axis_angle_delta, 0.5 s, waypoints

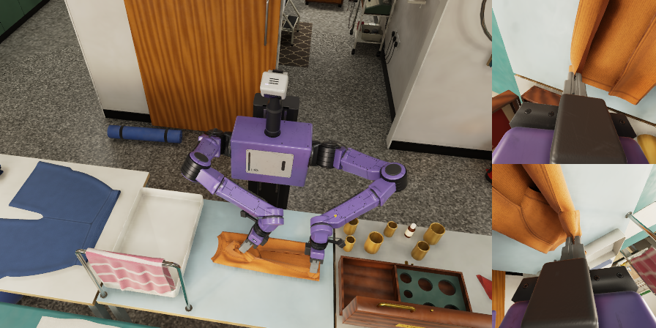R 469 -57 902, 19 -48 -86, 94 -17 30, 4. L 493 225 857, 31 1 -95, -95 3 -31, 2. Base. Camera 1224 47 2215, -67 -9 -73, -14 99 1

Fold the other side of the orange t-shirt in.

right position: 6.0 -0.1 0.6; rotation: -0.12 0.81 0.58 18.2; gripper: 0.4
left position: 4.1 -0.4 -0.2; rotation: 0.02 1.00 -0.04 13.9; gripper: 0.4
base: 0.1 0.0 0.0
